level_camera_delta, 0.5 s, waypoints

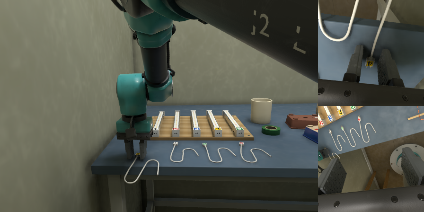R 378 -35 575, -17 93 32, 93 26 -25, 94. L -75 279 628, 1 100 0, -99 1 16, 27. Camera 297, -1 22 98, 100 4 0

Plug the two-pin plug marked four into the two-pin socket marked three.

R500500500 L499506500500500500500
